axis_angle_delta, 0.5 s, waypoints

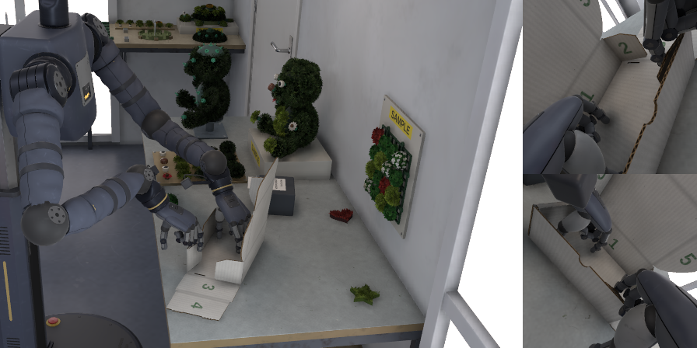R 394 -195 60, 1 0 -100, 100 0 1, 50, tips 15 3 125, 15 93 125, 6 44 75, -10 40 66, -22 39 59. L 513 -93 16, 0 0 -100, -65 76 -1, 49, tips 15 -2 124, 14 -89 125, 6 -44 72, -10 -40 65, -21 -40 58. Base. Camera 544 -1702 1038, 2 89 -45, 100 1 7

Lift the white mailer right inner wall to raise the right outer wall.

right position: 2.6 -6.8 1.4; rotation: -0.01 0.03 1.00 10.5; gripper: 4.8; thumb: 0.0 0.1 -0.1; index: 0.1 -0.4 -0.1; middle: 0.0 0.0 0.0; ring: 0.0 0.0 -0.1; little: 0.0 0.0 0.0
left position: -0.2 0.5 -2.0; rotation: 0.75 0.66 0.06 1.5; gripper: 4.6; thumb: 0.0 -0.2 0.0; index: 0.1 0.0 0.1; middle: 0.0 0.0 0.0; ring: 0.0 0.0 -0.1; little: 0.1 0.0 -0.1
base: 0.0 0.0 0.0
